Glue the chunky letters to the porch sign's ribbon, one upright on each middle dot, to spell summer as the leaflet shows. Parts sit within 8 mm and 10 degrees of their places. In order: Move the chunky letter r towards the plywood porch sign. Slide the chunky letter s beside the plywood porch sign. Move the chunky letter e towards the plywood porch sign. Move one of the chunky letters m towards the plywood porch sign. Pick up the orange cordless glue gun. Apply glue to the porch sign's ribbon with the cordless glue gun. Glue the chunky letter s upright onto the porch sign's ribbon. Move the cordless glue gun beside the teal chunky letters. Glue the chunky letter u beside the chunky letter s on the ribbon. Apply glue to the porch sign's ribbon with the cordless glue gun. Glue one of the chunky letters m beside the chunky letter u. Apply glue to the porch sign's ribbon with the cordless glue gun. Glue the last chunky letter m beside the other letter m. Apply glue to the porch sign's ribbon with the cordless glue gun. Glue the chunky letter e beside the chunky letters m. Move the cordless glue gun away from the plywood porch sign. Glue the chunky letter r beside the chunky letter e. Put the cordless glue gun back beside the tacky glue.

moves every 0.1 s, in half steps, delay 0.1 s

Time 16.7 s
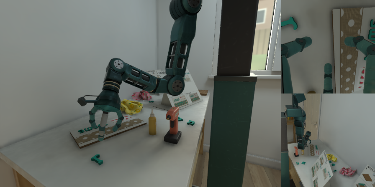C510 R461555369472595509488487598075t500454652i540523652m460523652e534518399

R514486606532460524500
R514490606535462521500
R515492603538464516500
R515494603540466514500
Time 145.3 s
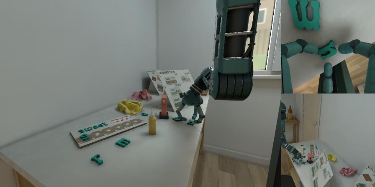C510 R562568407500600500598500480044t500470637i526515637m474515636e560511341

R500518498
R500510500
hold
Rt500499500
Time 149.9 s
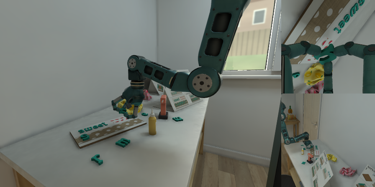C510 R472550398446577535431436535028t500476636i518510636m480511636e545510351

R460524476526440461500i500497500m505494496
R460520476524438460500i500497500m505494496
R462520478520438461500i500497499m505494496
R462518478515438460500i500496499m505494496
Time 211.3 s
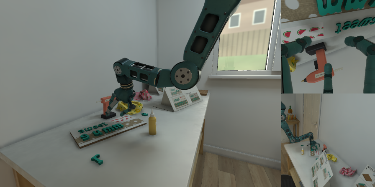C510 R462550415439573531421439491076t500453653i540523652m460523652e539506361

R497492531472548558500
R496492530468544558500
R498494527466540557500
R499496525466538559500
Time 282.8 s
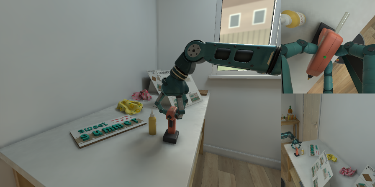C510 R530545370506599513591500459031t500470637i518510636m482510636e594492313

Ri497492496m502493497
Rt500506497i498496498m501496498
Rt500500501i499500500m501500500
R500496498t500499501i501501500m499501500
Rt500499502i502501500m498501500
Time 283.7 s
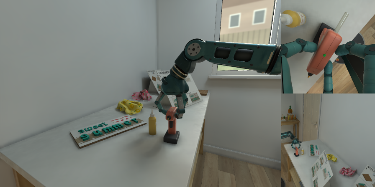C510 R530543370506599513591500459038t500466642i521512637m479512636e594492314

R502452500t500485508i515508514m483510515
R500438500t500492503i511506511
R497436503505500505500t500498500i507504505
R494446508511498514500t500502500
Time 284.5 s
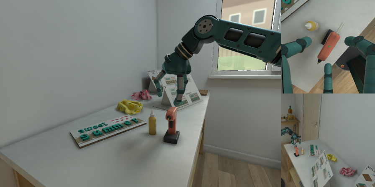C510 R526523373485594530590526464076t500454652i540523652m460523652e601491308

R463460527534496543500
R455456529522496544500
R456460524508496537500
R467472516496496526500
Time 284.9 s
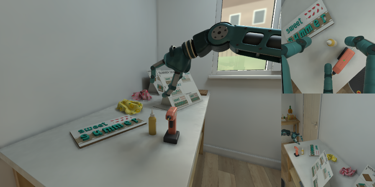C510 R519515379460579547580555475076t500454652i540523652m460523652e604491304

R479482509491496516500
hold
R498498498498498502500
hold
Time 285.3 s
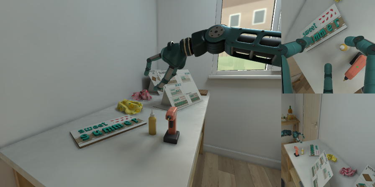C510 R514511381449574543572564475076t500454652i540523652m460523652e602491306

hold
hold
hold
hold
R500504500
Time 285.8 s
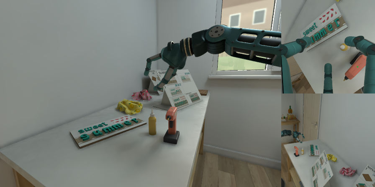C510 R513511381449574543572564475076t500454652i540523652m460523652e602491306

hold
hold
hold
hold
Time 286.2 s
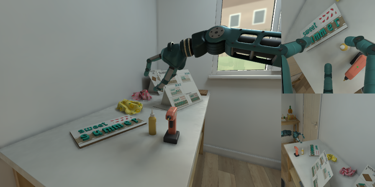C510 R513511381449574543572565475076t500454652i540523652m460523652e602491306

hold
hold
hold
hold
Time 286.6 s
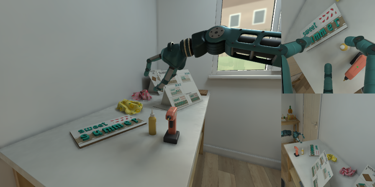C510 R513511381449574543572564475076t500454652i540523652m460523652e602491306

hold
hold
hold
hold
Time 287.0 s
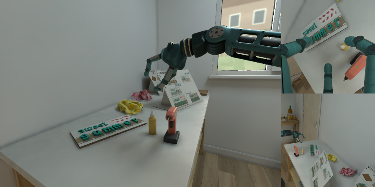C510 R513511381449574543572564475076t500454652i540523652m460523652e602491306

done
